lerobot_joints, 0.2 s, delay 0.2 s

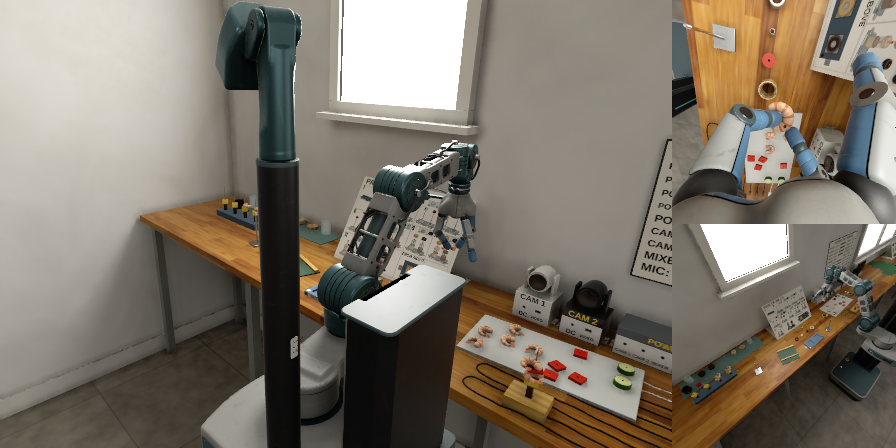R joints 81 15 26 62 -15 89 45, 60 -608 1101, 0 -5 -100, -59 -81 4, 14, tips 0 -17 157, 111 0 148, 0 15 157, -111 0 149. Torso joints 588. Base. Camera -453 497 1558, 63 -71 -33, -74 -67 2
{"j1.pos": 81.1, "j2.pos": 14.9, "j3.pos": 26.4, "j4.pos": 61.9, "j5.pos": -15.4, "j6.pos": 88.9, "j7.pos": 45.3, "grip.pos": 8, "thumb_x.pos": 0.0, "thumb_y.pos": -17.5, "thumb_z.pos": 157.1, "index_x.pos": 110.8, "index_y.pos": 0.0, "index_z.pos": 148.1, "middle_x.pos": 0.0, "middle_y.pos": 15.1, "middle_z.pos": 157.0, "ring_x.pos": -110.7, "ring_y.pos": 0.0, "ring_z.pos": 148.7, "t1.pos": 587.6, "forward.pos": 0.0, "left.pos": 0.0, "turn_left.pos": 0.0}

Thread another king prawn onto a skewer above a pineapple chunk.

{"j1.pos": 81.7, "j2.pos": 14.0, "j3.pos": 26.4, "j4.pos": 61.9, "j5.pos": -15.3, "j6.pos": 88.9, "j7.pos": 45.4, "grip.pos": 0, "thumb_x.pos": 0.0, "thumb_y.pos": -15.0, "thumb_z.pos": 156.0, "index_x.pos": 110.5, "index_y.pos": 0.0, "index_z.pos": 148.4, "middle_x.pos": 0.0, "middle_y.pos": 10.9, "middle_z.pos": 154.9, "ring_x.pos": -110.1, "ring_y.pos": 0.0, "ring_z.pos": 148.9, "t1.pos": 587.6, "forward.pos": 51.8, "left.pos": -0.1, "turn_left.pos": -0.1}
